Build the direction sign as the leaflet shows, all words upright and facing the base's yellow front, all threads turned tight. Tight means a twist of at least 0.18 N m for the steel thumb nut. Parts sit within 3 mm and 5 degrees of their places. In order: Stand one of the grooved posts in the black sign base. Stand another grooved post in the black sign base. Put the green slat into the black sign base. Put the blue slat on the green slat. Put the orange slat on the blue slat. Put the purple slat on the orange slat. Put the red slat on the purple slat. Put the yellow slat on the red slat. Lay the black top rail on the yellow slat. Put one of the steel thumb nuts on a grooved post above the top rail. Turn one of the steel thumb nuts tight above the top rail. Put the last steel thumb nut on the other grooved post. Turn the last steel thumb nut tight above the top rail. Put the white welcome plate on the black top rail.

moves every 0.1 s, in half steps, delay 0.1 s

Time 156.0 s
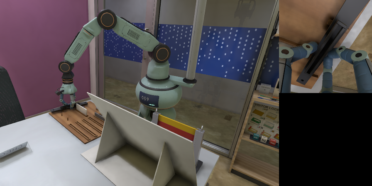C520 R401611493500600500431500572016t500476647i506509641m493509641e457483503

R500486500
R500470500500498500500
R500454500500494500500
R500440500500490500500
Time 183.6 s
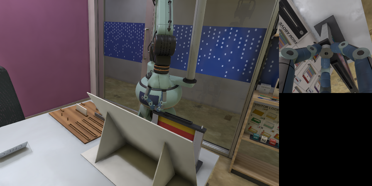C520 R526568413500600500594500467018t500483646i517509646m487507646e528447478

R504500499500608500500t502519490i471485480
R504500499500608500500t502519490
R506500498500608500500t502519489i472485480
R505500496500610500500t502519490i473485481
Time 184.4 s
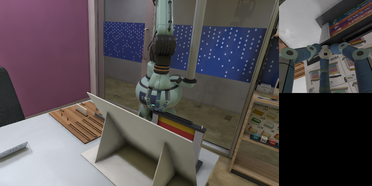C520 R526568414500600500462500408018t500483646i514510645m485506646e528447478

R503500495498608501500t501519490i475484482m525492486
R503500495498608501500t501519490i475484481m525493486
R503500495500608500500
R503500495500608500500
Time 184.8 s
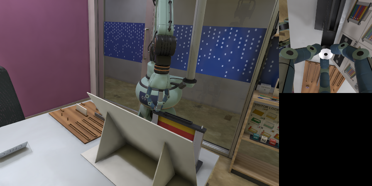C520 R526568414500600501407500463018t500484646i514510645m485507646e528447478

R501500496498610501500t501519490i477484483m526492485
R501500496498608501500
R501500496498608501500
R500500494499608502500
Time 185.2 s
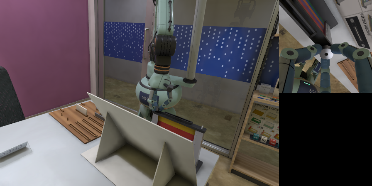C520 R527568414500600500410500543018t500484645i515510645m485508646e528447478

R499498496501606502500
R499498496500608500500
R499500496498602501500
R499500498499564502500t501517490i475483482
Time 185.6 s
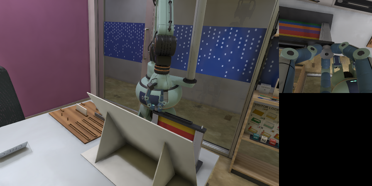C520 R527568413500600500467500594018t500485645i516510645m486509646e528447478

Rt501517491
R499498498500504500500
hold
hold
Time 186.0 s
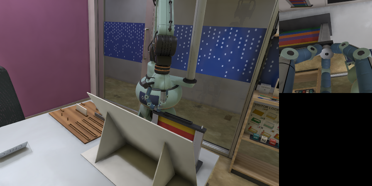C520 R527568413500600500477500597018t500484646i516510646m486509646e528447478

Rt501513494i480487488m519492490
Rt500505498i493495497m507497497
Rt500499500i501500500m499500500
Rt500497500i502501500m497502500
Rt500495500i504502500m496502500
Rt500492500i506503500m493504500
Ri504502500m494503500
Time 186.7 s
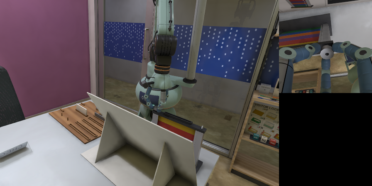C520 R527567413500600500477500597029t500478646i521513646m481512647e528447478

Rt500496501i502500500
R500502500500492500500m499500500
R500502500500454500500
R500500500500412500500
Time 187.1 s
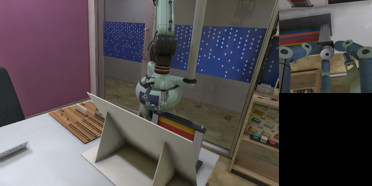C520 R527568413500600500463500593036t500474647i523513646m478513647e528447478

R500500500500394500500
R500500500500390500500
R500500500502390499500
R500500500501390498500
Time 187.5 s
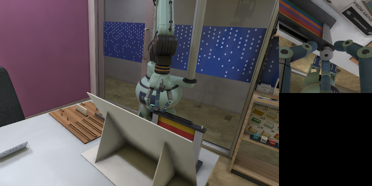C520 R527568413499600500407499537036t500474647i523513646m478513647e528447478

R500500500499390498500
R498500501500390500500
R500500500500390500500
R500500500500388500500
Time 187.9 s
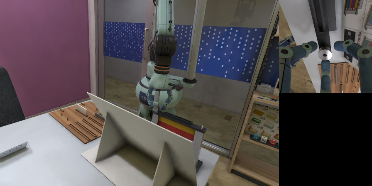C520 R527568413500600500410500457036t500474647i523513646m478513647e528447478

R500500500502388499500
R500500500502390499500
R500500500499392498500
R500500500499390498500
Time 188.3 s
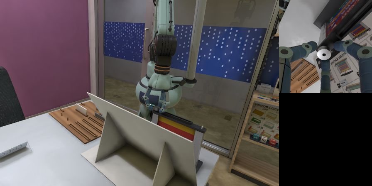C520 R527568413500600500471500404036t500474647i523513646m478513647e528447478

R500500500500390500500
R500500500500390500500
R500500500502388499500
R500500500502390499500
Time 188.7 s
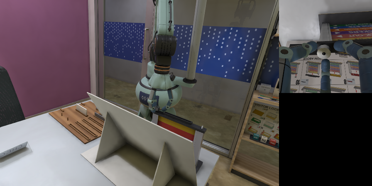C520 R527568413500600500551500414036t500474647i523513646m478513647e528447478

R500500500500390500500
R500500500500388500500
R500500500500390500500
R500500500500390500500
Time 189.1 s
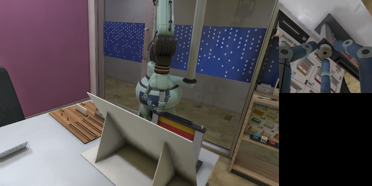C520 R527568413500600500598500479036t500474647i523513646m478513647e528447478

R500500500500390500500
R500500500500388500500
R500500500501388498500
R500500500502390499500
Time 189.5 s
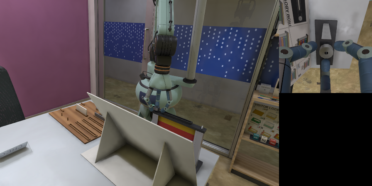C520 R527568413500600500581500559036t500474647i523513646m478513647e528447477

R500500500500390500500
R500500500499398498500
R500498500499436498500
R500496500500476500500
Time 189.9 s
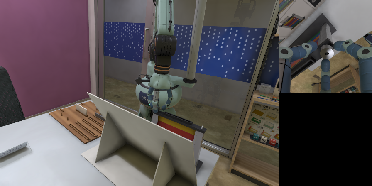C520 R527568413500600500526500597036t500474647i523513646m478513647e528447478

hold
hold
hold
Rt500506500i496498500m504497500
hold
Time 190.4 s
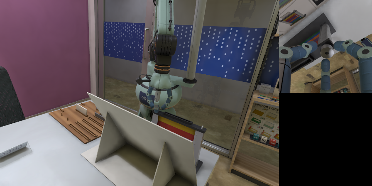C520 R527567413500600500524500597034t500476647i522512646m479513647e528447478

Rt500506500i496498500m504497500
Rt500506500i496498500m505497500
Rt500505500i496498500m505498500
Rt500506500i500501500m505498500
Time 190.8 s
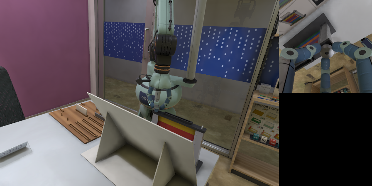C520 R527567413500600500524500597022t500483647i519511647m483509647e528447478

Rt500505497i494497497m506497497
Rt500512493i484490491m515491491
Rt500515491i479488488m519489487
Ri480488489m518490488
R500498500500524500500t500514493m518491490
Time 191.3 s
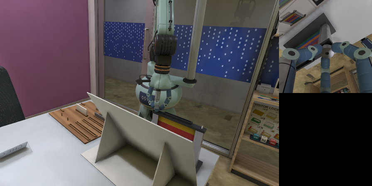C520 R527567413500600500524500597019t500485646i518510646m485508646e528447478

R500498500500568500500
R500498500498600501500
R501498502498610501500t500515492i478490488m517489489
R501498502500612500500t500517491i475489486m519488487
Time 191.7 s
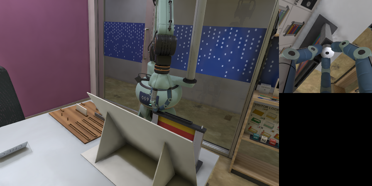C520 R527567413500600500570500571018t500485646i519508646m487509646e528447478

R501498502502612499500t500519489i473488484m521487485
R502498501500610500500t500520488i472488483m522486484
R502498501501610502500
R504498501500612500500m522487485
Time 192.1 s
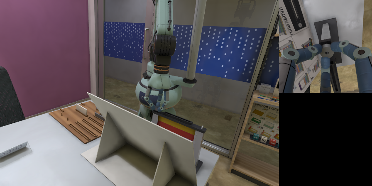C520 R526567413500600500600500496018t500485646i518508646m487507645e528447478

R504498501500612500500
R504498501500612500500
R506498498500610500500
R506498498498610501500
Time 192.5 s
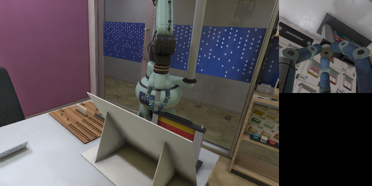C520 R526567414500600500565501424018t500484646i517508646m486506645e528447478

R506498498498612501500
R505498496500612500500i474488484m523490485
R505498495500610500500
R505498495498612501500
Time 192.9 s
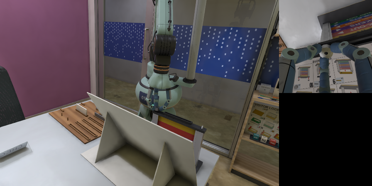C520 R526567414500600501487501401018t500484646i516509646m485506646e528447478

R505496495498610501500
R504496493498610501500
R504498493498610501500t500521488i476486484m526490484
R503498495498612501500
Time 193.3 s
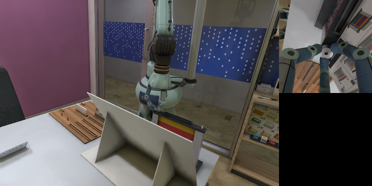C520 R526567414500600501418500442018t500485646i516510646m484506646e528447478

R503496495498610501500
R502496493500610500500
R501496496500612500500
R501496496499610502500
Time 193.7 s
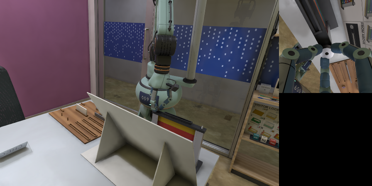C520 R527567414500600501402500522018t500486646i517510646m485507646e528447478

R499496496499610502500
R499496496498612501500
R499496498498610501500
R499496498500586500500
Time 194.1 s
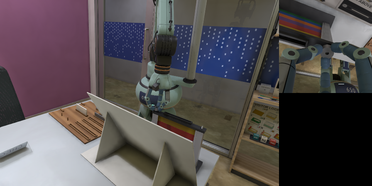C520 R527567413500600500450500587018t500486646i518509646m486508646e528447478

R500496500500542500500
R498496501t500517491i476488486m521490487
Rt500513494i481490490m516492491
R498496501500500500500t500515493i479489488m517491490
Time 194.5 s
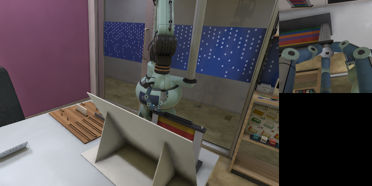C520 R527567413500600500477500597018t500485646i518509646m486508646e528447478

Rt500508497i489494495m509496496
Rt500500499i499500500m501500500
Rt500498499i502501500m499501500
Rt500497499i503502499m497502499
R500500500t500492500i506504499m494504499
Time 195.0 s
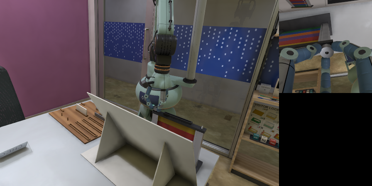C520 R527567413500600500477500597024t500482646i520510646m484510646e528447478

Rt500491500i504504500m493504499
Rt500494501i501502501m495503501
Rm498501501
R500500500500476500500
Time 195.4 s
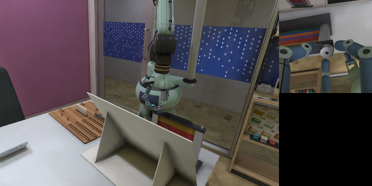C520 R527567413500600500477500597037t500474647i524513647m478513646e528447478

R500500500500432500500i499500500
R500500500500400500500
R500500500500390500500
R500500500500390500500
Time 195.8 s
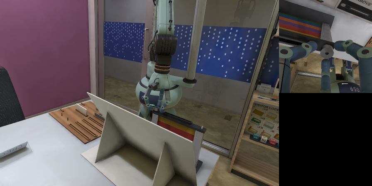C520 R527567413500600500423500564036t500474647i523513647m478513647e528447478

R500500500502388499500
R500500500502390499500
R500500500499390498500
R500500500499390498500
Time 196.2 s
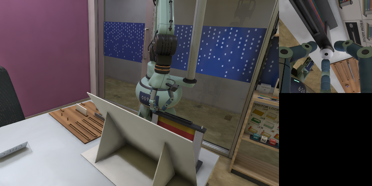C520 R527567413500600500401500486036t500474647i523513647m478513647e528447478

R498500501500390500500
R500500500500390500500
R500500500502390499500
R500500500502390499500
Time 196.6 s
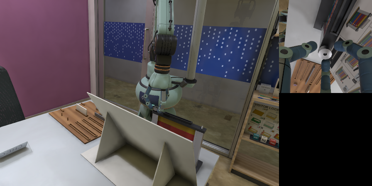C520 R527567413500600500443500418036t500474647i523513647m478513647e528447478

R500500500499390498500
R500500500499390498500
R500500500500390500500
R500500500500390500500
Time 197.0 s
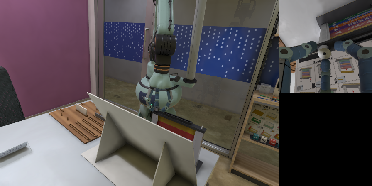C520 R527567413500600500522500402036t500474647i523513647m478513647e528447478

R500500500500390500500
R500500500500390500500
R500500500500390500500
R500500500502388499500
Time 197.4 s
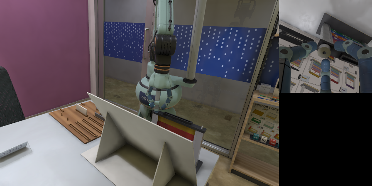C520 R527567413500600500586500450036t500474647i523513647m478513647e528447478

R500500500500388500500
R500500500500390500500
R500500500500390500500
R500500500500390500500
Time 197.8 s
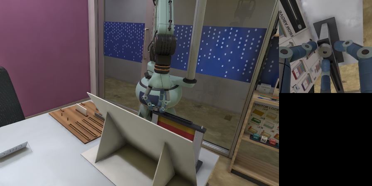C520 R527567413500600500595500531036t500474647i523513647m478513647e528447478

R500500500500390500500
R500500500500388500500
R500500500500390500500
R500500500500416500500
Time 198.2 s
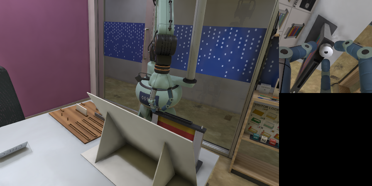C520 R527567413500600500542500591036t500474647i523513647m478513647e528447478

R500500500500460500500
hold
hold
R500502500500500500500t500505500i495497500m504497500
hold
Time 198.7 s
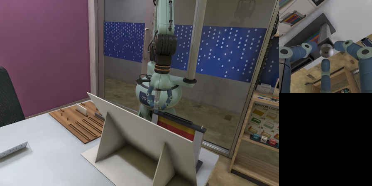C520 R527567413500600500525500597036t500474647i523513647m478513647e528447478

R500500500t500505500i495497500m504497500
Rt500505500i495497500m504497500
Rt500505500i500500499m504498500
Rt500505500i500500499m505498500
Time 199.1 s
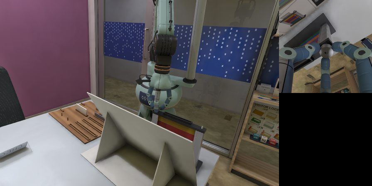C520 R527567413500600500525500597024t500481647i519511648m483509647e528447478

Rt500500499m505498500
Rt500505498i493496498m505497498
Rt500512494i484490492m513491492
Rt500517492i479488489m518489488
R500500500500508500500
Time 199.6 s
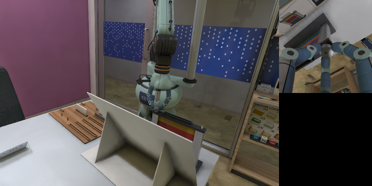C520 R527567413500600500525500597019t500483646i518510646m486508646e528447478

R500500500500546500500
R500500500500586500500
R500498500500606500500t500517491i480488488m517488488
R500498500500610500500t500519490i477487486m519486486
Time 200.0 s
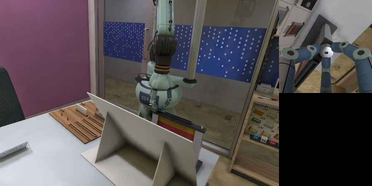C520 R527567413500600500571500571019t500483646i518509646m487509646e528447478

R501500502500612500500t500521489i475486484m522485484
R501498502500610500500t500522488i474486483m522484483
R502498501500610500500
R502498501500610500500
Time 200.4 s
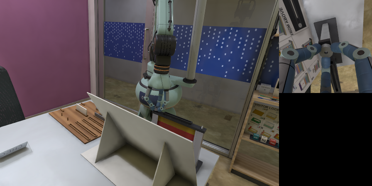C520 R526568413500600500600500496018t500483647i517509646m487508646e528447478

R505498503500612500500
R504498501500610500500
R504498501500610500500
R504498501500610500500i476486485
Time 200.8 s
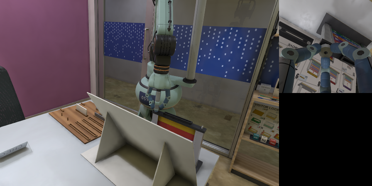C520 R526568413500600500565500424018t500483647i516509646m486507646e528447478

R506498500500612500500
R506498498500610500500
R506498498498610501500
R506498498498610501500
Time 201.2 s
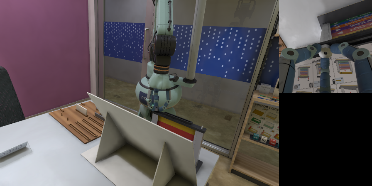C520 R526568414500600500487500401018t500483647i515510646m485507646e528447478

R506498498498610501500i479485485m525485482
R505498496500610500500
R505498496500612500500
R503498497498610501500
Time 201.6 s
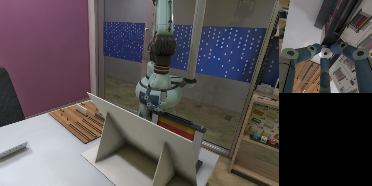C520 R526568414500600501418501443018t500484646i515510646m485507646e528447477

R503498497498608501500i479483486
R503498497498612501500
R503498497498612501500
R503498495498610501500
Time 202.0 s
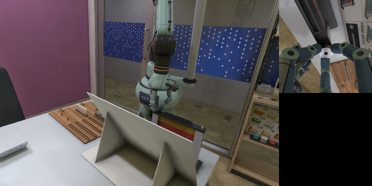C520 R526568414500600500402500521018t500484646i516510646m486508646e528447478

R503498495501610502500
R503498495501612502500i478483484m525483482
R501498498498610501500
R501498498498604501500
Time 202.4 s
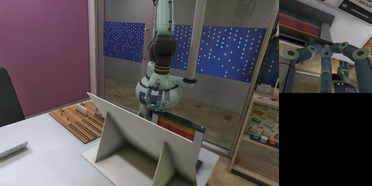C520 R527568414500600500449500586018t500484646i516510646m486508646e528447478

R501498498500564500500
R501498498500522500500
hold
hold
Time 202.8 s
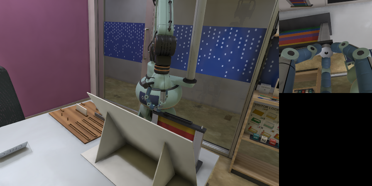C520 R527568414500600500476500597019t500483647i517510647m487509646e528447478

Rt500516492i481487489m518486488
R499498498500500500500t500506498i493495497m506495497
Rt500499500i501500500m499500500
Rt500497500i502501500m498501500
Rt500495499i504502499m496502499
Rt500491499i506504499m492503499
Rt500493500m492503500
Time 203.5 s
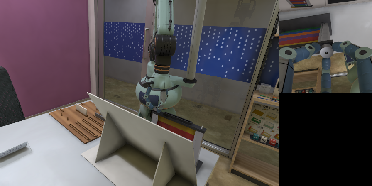C520 R527567413500600500476500597030t500477646i522512646m482512646e528447478

Rt500497500i501501500m495502500
R500500500500492500500
R500500500500454500500
R500500500500412500500
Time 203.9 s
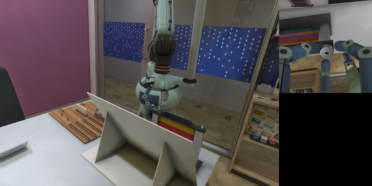C520 R527567413500600500462500593037t500474646i523513646m477513646e528447478

R500500500500394500500
R500500500500390500500
R500500500499390498500
R500500500499390498500
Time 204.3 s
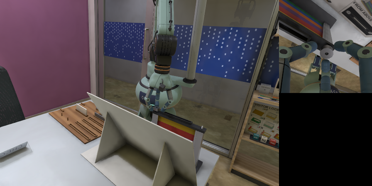C520 R527567413500600500407500537036t500474646i523513646m477514646e528447478

R500500500500388500500
R500500500500390500500
R500500500502390499500
R500500500502390499500
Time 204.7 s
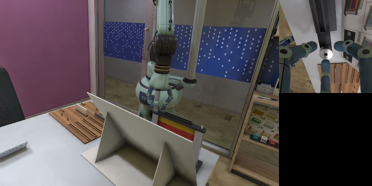C520 R527567413500600500410500456036t500474646i523513646m477514646e528447478

R500500500500390500500
R500500500499390498500
R500500500500390500500
R500500500500390500500
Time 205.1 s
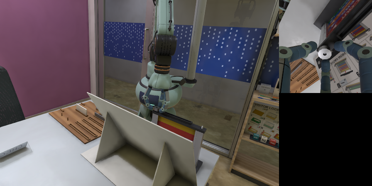C520 R527567413500600500472500404036t500474646i523513646m477514646e528447478

R500500500502392499500
R500500500502390499500
R500500500500390500500
R500500500499390498500
